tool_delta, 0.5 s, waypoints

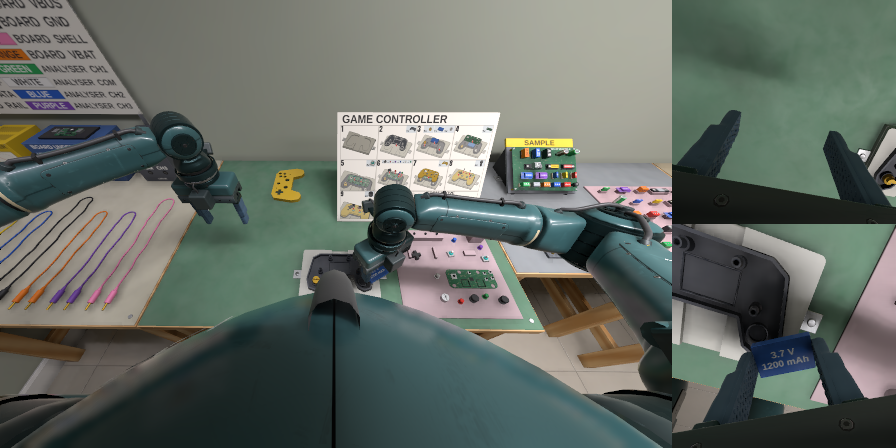R 93 470 237, 1 100 -1, 86 -1 51, 49. L -259 406 340, 0 100 0, 100 0 -1, 75. Base. Head 0 52. Camera 535, 0 78 62, 100 0 0

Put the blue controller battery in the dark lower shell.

R572445517501500562497 L500500500500500501500 B500500500 E498499
